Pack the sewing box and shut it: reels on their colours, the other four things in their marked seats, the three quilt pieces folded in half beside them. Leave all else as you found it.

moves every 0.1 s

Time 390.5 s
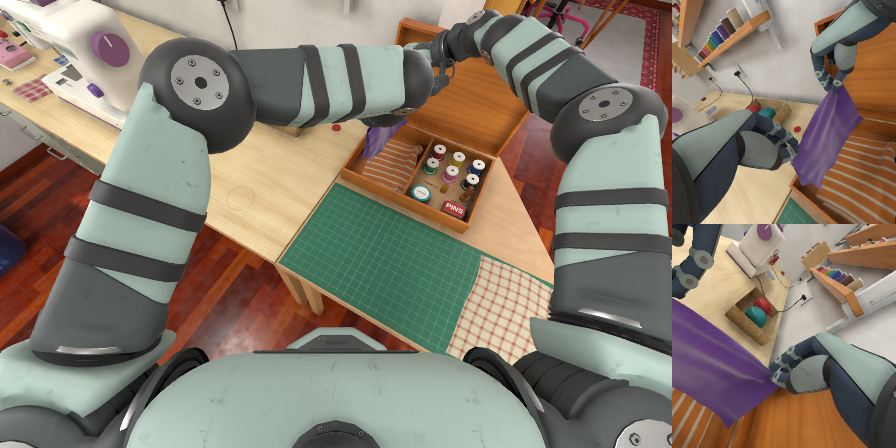C562 R543606401485598515426479563000t513535604i520544605m505544605r491536548e578554309 L524604370528592526555508417000t513464604i520454605m505455604r491464547e475540302 E500562

hold
R499499498
hold
hold
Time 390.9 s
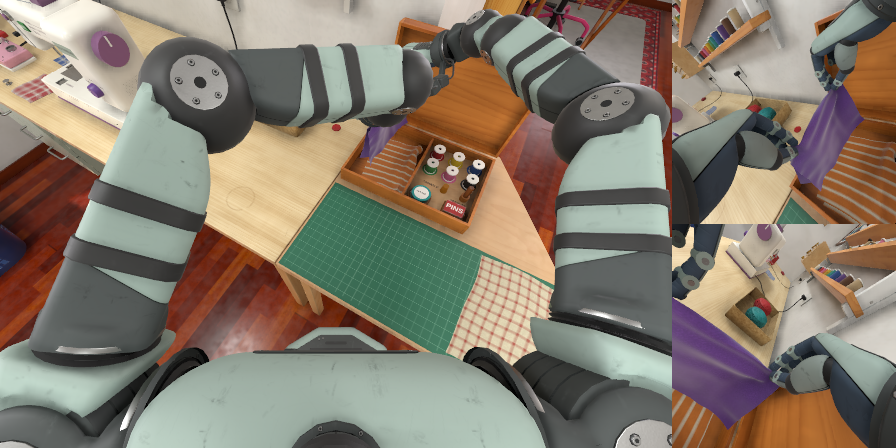C562 R542606401485598515426479563000t513535604i520544605m505544605r491536548e578554309 L524604370528592526555508417000t513464604i520454605m505455604r491464547e475540302 E500562

hold
hold
hold
hold
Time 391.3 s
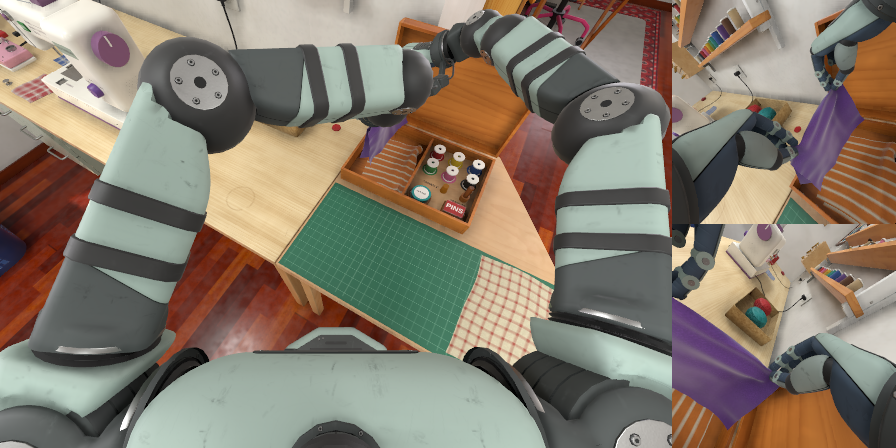C562 R542606401485598515426479563000t513535604i520544605m505544605r491536548e578554309 L524604370528592526555508417000t513464604i520454605m505455604r491464547e475540302 E500562

R497506499501500501500 L497504500
R494512501502500502500 L495508501
R493516502502500502500 L494510502
R492515502503500503500 L493510502
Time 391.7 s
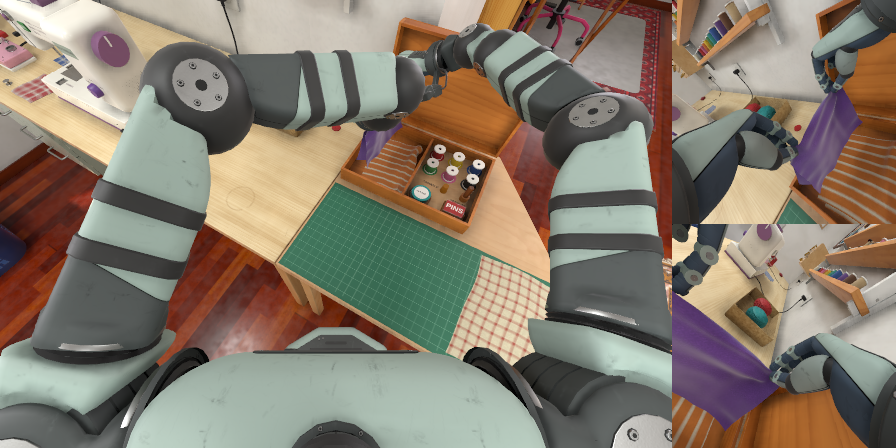C562 R540611402482597517426475563000t513535604i520544605m505544605r491536548e578558309 L523608371528592526555508417000t513464604i520454606m505455604r491464547e474542303 E500562

R492514502503500503500 L493509502
R492513502503501503500 L493508502
R490513502503500502500 L492508502e495510506
R489514502502500502500 L491508503
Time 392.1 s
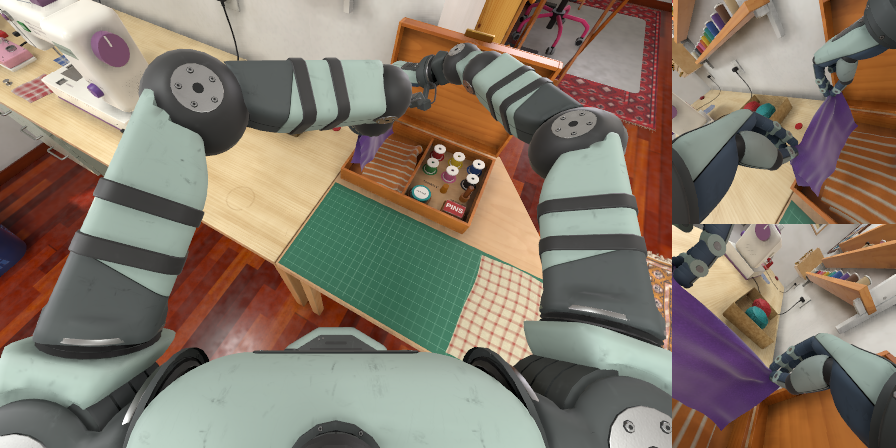C562 R537617404478595521427470562000t513535604i520544605m505544605r491536548e577563311 L520611373528592526555508417000t513464604i520454606m505455604r491464547e472544305 E500562

R488514503502500503500 L490508504
R488513503503500503500 L490507504
R491510502503500503500 L492506503
R493507500503500503500 L494505501i499505498
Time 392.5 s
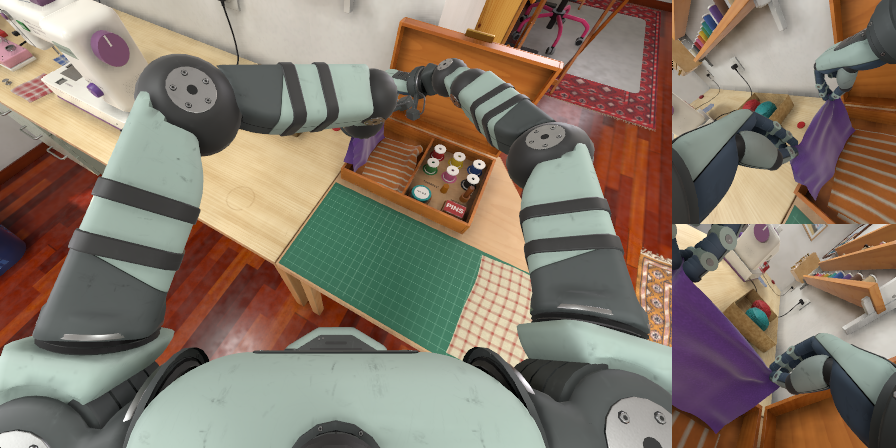C562 R533623406474593524429464561000t513535604i520544605m505544605r491536548e574570312 L516615375528592527555508417000t513464604i520454606m505455604r491464547e469546306 E500562

R497504498503500502500 L497504499
R501503496502500502500 L499504498
R505501495502500503500 L501504497
R508501494503500503500 L502503497
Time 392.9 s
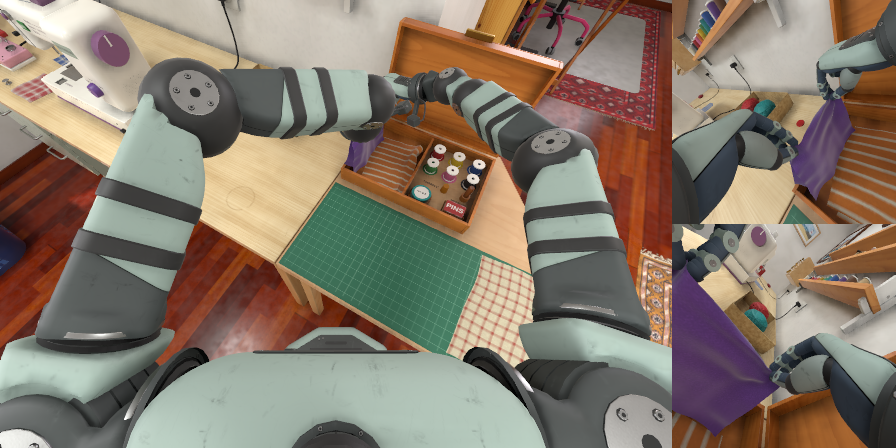C562 R534624405470591527430460559000t513535604i520544605m505544605r491536548e577572311 L517617375528592526555508417000t513464604i520454605m505455604r491464547e469547306 E500562

R511500493503500503500 L504502496
R512500492502500502500 L505501495
R507499493501500501500
L500499498
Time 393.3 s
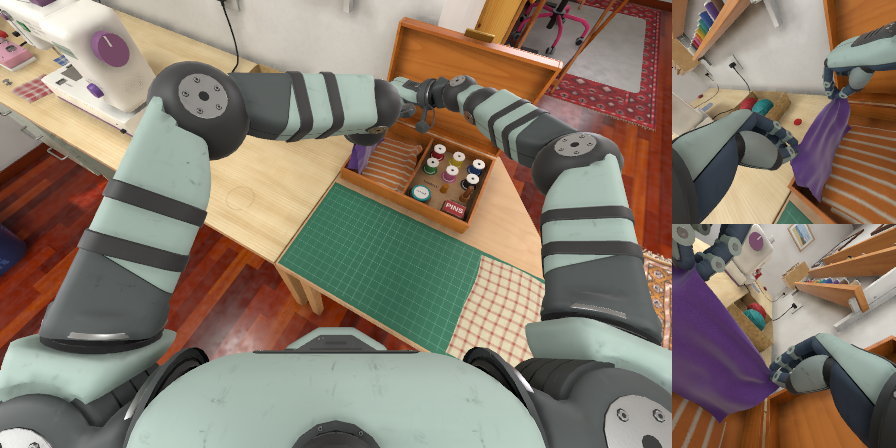C562 R537625403468590530432456559000t513535604i520544605m505544605r491536548e583571309 L518617374527592527555508417000t513464604i520454605m505455604r491464547e470548306 E500562

hold
R498499499
hold
hold
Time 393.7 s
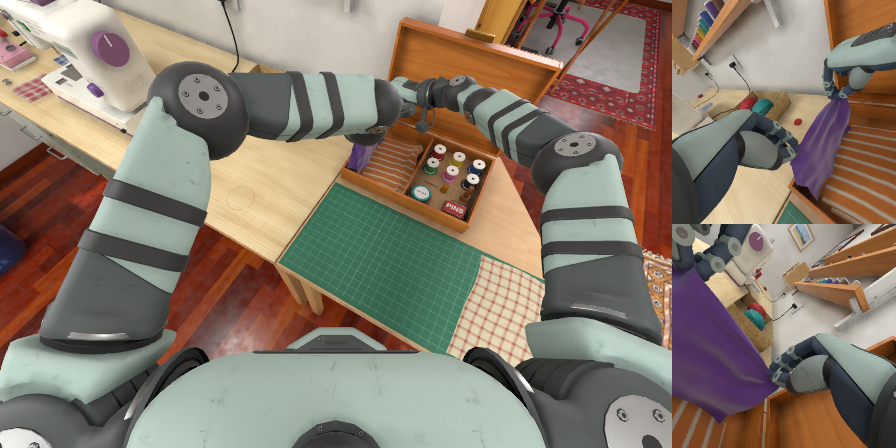C562 R537625403468590530432456558000t513535604i520544605m505544605r491536548e583571309 L518617374528592526555508417000t513464604i520454605m505455604r491464547e471548306 E500562

hold
hold
hold
hold
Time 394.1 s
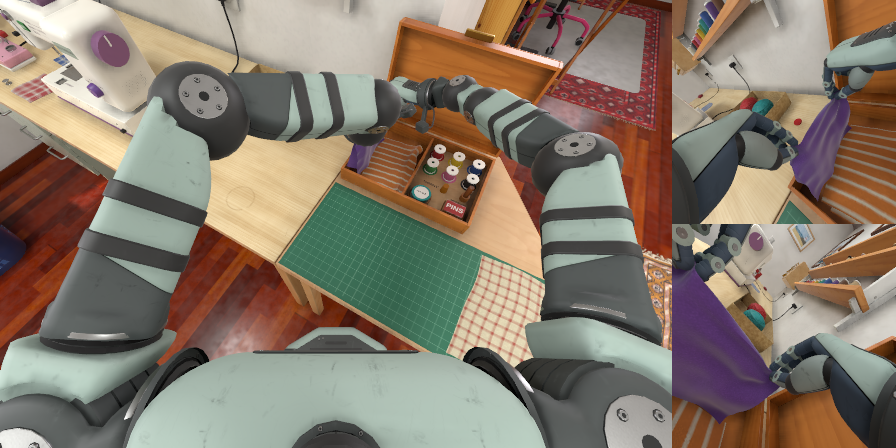C562 R537625403468590530432456558000t513535604i520544605m505544605r491536548e583571309 L518617374528592527555508417000t513464604i520454605m505455604r491464547e471548306 E500562

hold
hold
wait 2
R502499497500500499500 L501499497
R505499495499500498500 L504499496
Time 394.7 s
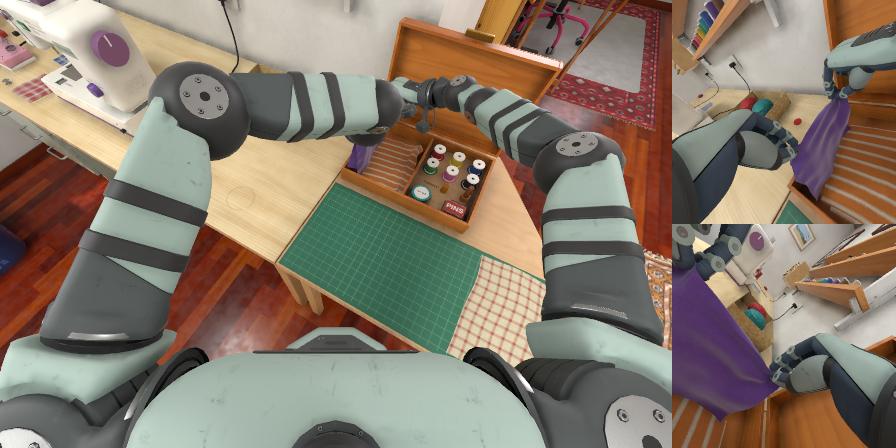C562 R538625403469590529431457559000t513535604i520544605m505544605r491536548e584571309 L519617373528592527555508417000t513464604i520454605m505455604r491464547e471548306 E500562

R507499494498500498500 L507500495
R508499494498500498500 L507500494
R508499494498500498500 L507500494
R508499493498500497500 L508501494
